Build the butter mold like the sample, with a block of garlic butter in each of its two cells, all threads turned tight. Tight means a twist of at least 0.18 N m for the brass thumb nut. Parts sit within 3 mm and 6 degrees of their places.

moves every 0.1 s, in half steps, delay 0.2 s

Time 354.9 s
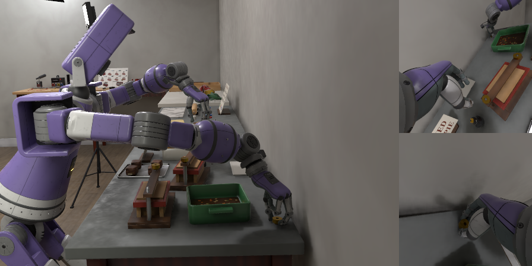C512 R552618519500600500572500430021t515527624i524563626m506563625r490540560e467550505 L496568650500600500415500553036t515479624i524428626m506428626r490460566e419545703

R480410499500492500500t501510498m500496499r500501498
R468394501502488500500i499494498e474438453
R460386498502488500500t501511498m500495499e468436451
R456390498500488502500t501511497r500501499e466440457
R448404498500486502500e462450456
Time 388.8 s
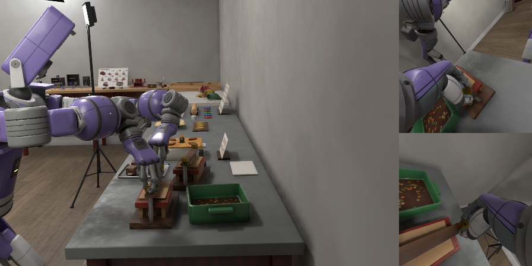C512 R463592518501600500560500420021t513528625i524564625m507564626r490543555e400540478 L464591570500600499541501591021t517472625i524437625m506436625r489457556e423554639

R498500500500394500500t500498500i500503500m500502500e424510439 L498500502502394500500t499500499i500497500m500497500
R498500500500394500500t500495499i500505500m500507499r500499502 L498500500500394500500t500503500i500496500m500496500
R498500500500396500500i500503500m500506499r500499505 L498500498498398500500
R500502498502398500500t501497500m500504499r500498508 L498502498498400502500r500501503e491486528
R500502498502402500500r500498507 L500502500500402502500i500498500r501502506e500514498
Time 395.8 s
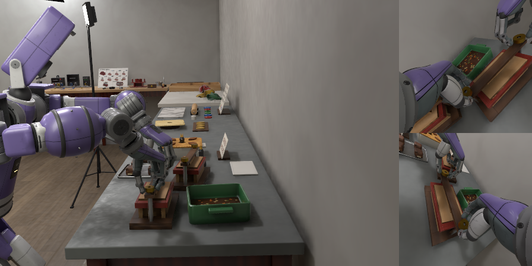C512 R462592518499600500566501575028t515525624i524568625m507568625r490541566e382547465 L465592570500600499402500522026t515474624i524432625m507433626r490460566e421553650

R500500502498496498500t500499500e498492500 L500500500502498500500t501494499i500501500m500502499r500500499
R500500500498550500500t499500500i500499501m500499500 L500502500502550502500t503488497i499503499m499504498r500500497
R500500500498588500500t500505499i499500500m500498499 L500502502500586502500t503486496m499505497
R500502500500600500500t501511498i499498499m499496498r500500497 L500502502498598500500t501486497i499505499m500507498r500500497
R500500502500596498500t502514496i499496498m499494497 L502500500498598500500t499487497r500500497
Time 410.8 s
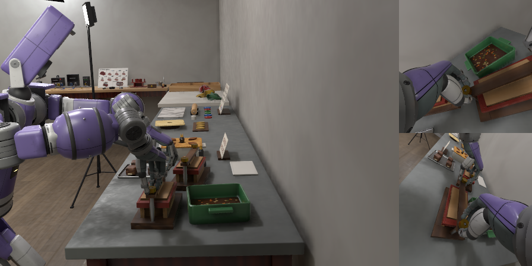C512 R463592518501600500540500592025t515528624i524567625m506567625r490540566e388549468 L466592570501600499400500491024t515471624i524433625m507430625r490460566e422555641

R500500500500512500500t501511497m500495498r500500497 L500500500500512500500i499505498r500500497
R500500500500548500500i500495499m499494498r500500497 L500500500500548502500t500495499i499503499m500503499r500500497
R500500500500582500500t501511497 L500500502500582502500e489502562
R500500500500598500500r500500497 L498500502500596500500r500500497
R500500500500600500500i499495499r500500497 L498500500498600500500t500494498i499504499m500503499r500500497
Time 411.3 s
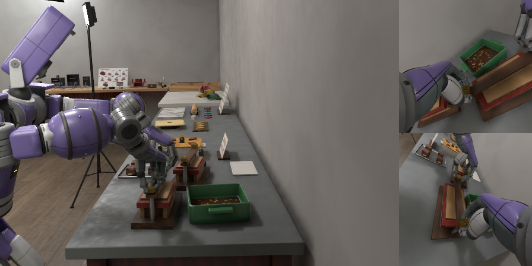C512 R463592518500600499558501581020t515530624i524564625m506566625r490540562e386548467 L466592570499600500401499512021t516469624i524434625m506432625r490460562e422555644

R500500500502600500500 L500500498498600500500t499493498m500504499e488502538
R500500500502602500500m500493498r500501497 L500500498498602500500t500492497i499505499m500505498r500499498
R500500498500606500500e533486517 L500498498498604500500r500499498
R500500498500608500500 L502498500498604500500t500490497m500505499
R502500498500610500500r499501499 L502498500498608500500t499490498i500502500r500499499
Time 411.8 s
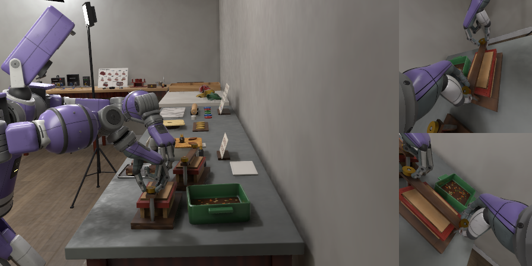C512 R463592518499600500600501507020t515530624i524564625m506566625r490541558e382546465 L466592570500600500447499584019t516469623i523437624m506433624r490459558e419556655

R502500500500612500500 L502498498500612500500t498491498e518490415
R500500500498608500500t500508498i499496499m500495499 L500498498500610500500t498493498i500502500m500504499
R500500500498574500500t500503500i500499500m500498500r501500500e554494548 L498498496500576498500t499497499i500501500m500501500
R500500500500530502500t500499500i500501500m500501500 L496498496500530500500t500500499i500499500m500499500r500501500
R500500500500464502500t501499500i500502500m500501500 L498498498502464500500t500500499i500498500m500497500e496500542
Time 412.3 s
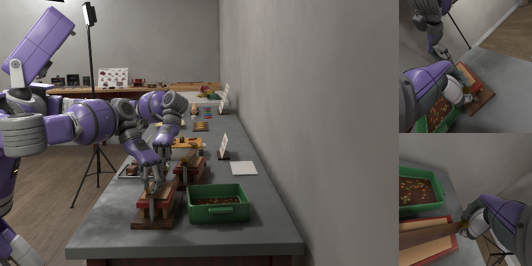C512 R463592518500600500564500423020t515530624i523564625m506566625r489542556e398544476 L467592570500600500536501593019t517470624i523437625m506434625r490458557e423556639

R500500500500414502500t501499500i500503500m500502500r500499500 L500500500502414500500t499500499i500496500m500496500
R498500500500392500500t501498500i500503500m500503500 L500502502502394500500t499500500i500496500m500496500
R498500500502392500500t500497500i500504500m500504500e426508447 L498502500500394500500t500501500m500499500
R500502498502394500500t500497499 L500500500500396500500
R502502498502398500500t500497500r500500503 L500500500498400500500t500502500i500499500r500500502e493490526
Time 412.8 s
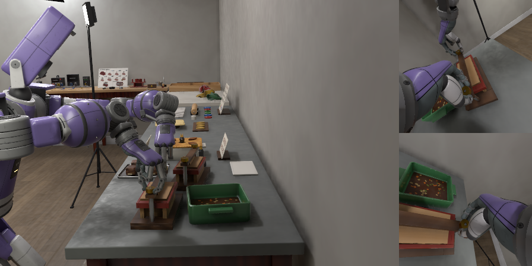C512 R463592518499600499593501464026t516527624i524567625m506569626r490541556e392545471 L467592570500600501486499599025t516472623i523433625m506430625r490459557e421556648

R502500498502398498500i500501500r500499506 L500502500498400500500t499503500i500498500m500499500r500500505e498518500
R502500500502400498500i500501500 L502502500500400500500
R502500498502402498500t499502500i500498500m500497500r500500507 L504502500500400500500t499500501i500498501r500500508
R502498500502404500500t500505500i500495500m500494500 L504498500500402500500t499497501i500498501
R502500500502402500500 L502500500500402500500
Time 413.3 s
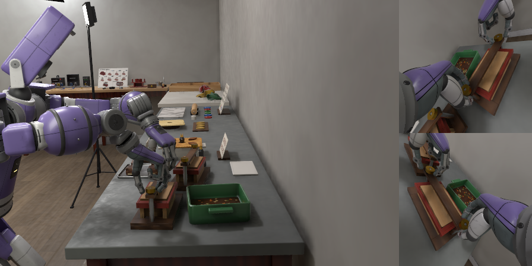C512 R463593518499600499591501542032t515523624i524570625m506571626r490540561e381546464 L466592570500600500419500559030t516475624i523430625m506429625r490459561e420556654

R502500500502418500500t500501500i500495500m500494500e541502524 L502500500502420500500t500496500r500500501
R502500500502452500500t499501500i500500499m500499500 L500500498502452500500t500499499i500503499
R502498500500482500500t499506499i500499500m500498499r500500499 L500500500502482502500t500495499i500505499m500503500r500500498
R500500502t500511497i499497499m500497498r500500497 Lt500498500i500506500m500504500r500501500
Rt501514496i499496499m500496497
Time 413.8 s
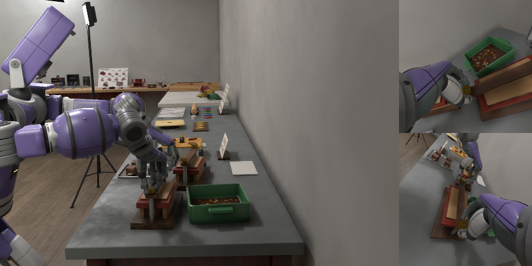C512 R464592518500600500542500591024t516525625i524564625m506564626r490541566e388548468 L467592570500600500400500492027t515471624i523429626m506429625r490460566e422555641

Rr500500497 Lt500503500i500498500m500504500r500500501
Rt501513497i500495499m500496499r500500497 Lm500504500
Lm500504501
Rr500500497 Lt500495500i500504500m500500499
Rr500500497 L500502500t500490498i500508499m500502498r500500497
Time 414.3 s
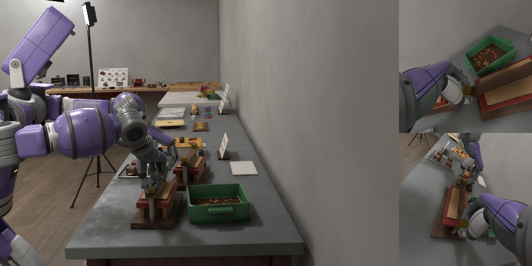C512 R463592518500600500540500592020t515528624i523563625m506562624r490541561e388548469 L467592570499600500400499491025t515472624i523431625m506435625r490460566e423555640

Ri499496499 Lt501486497i499509499m500504498
Rr500501497 Lt501491498i499506499m500504499r500500497
Lt501493498m500503499r500500497
Lr500500497
R500500502500506500500t501516496i499495499m500495499r499501499 L500502502500506500500t501491497i500507498m500503499
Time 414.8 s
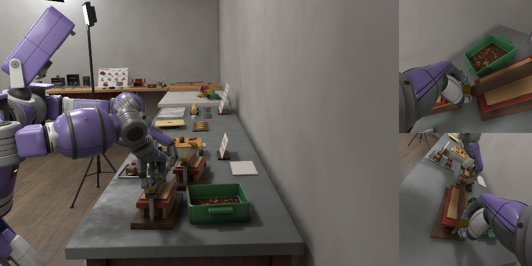C512 R463592518500600500540500592020t515527624i523563625m506562624r490541557e388548469 L467592570499600500400499491020t515469624i523433626m506436625r490460563e423555640

R500500502500540500500t501518495i499494498m500494498 L500502502500540500500t502487496i499508497m500505498r500500497
R500500500500578500500r499501499 L500502500500576500500t502486496i499509498
R500500502500598500500t502517495 L500500500500596500500t502485496i499509498m500506498r500499497e485506565
R500500502500598500500r500501500 L500500500498598500500t502483495i499510498
R502500502500596500500 L498500500498596500500i499512497m500507498r500499498
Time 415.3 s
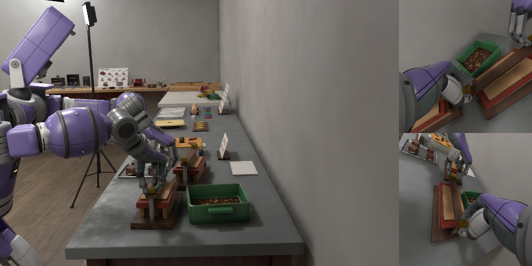C512 R463592518499600500569501572019t514528624i523563625m506562625r489543556e384547466 L467592570500600501403499525019t515468624i524433625m506436624r490460559e422556646

R500500502500598498500 L498500500498598500500r500499499e495500522
R500500502500602498500 L498500498500602500500i498511497
R502500502500604500500 L500500498500604500500t503484495i498510497r500499499
R502500502500606500500t505517495 L500500498500606500500t503486496i498509498m500505498
R502500502498612500500 L498500500500610500500
